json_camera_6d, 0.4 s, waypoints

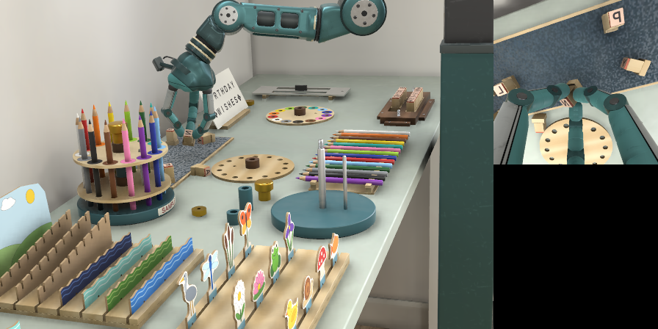R -118 -72 1695, -7 92 38, 91 -9 40, 10, tips 0 -18 152, 4 3 151, -15 8 152. Base. Camera 515, -6 -95 -31
{"arm": {"position": [-0.118, -0.072, 1.695], "rotation": [-0.406, -0.371, 0.835, 0.911, -0.092, 0.402], "gripper": 0.010, "thumb": [0.000, -0.018, 0.152], "index": [0.004, 0.003, 0.151], "middle": [-0.015, 0.008, 0.152]}, "base": [0.000, 0.000, 0.000]}

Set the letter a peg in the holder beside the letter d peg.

{"arm": {"position": [-0.112, -0.067, 1.688], "rotation": [-0.201, 0.047, 0.978, 0.969, 0.153, 0.192], "gripper": 0.000, "thumb": [0.000, -0.011, 0.149], "index": [0.003, 0.002, 0.151], "middle": [-0.008, 0.001, 0.147]}, "base": [0.000, 0.000, 0.000]}
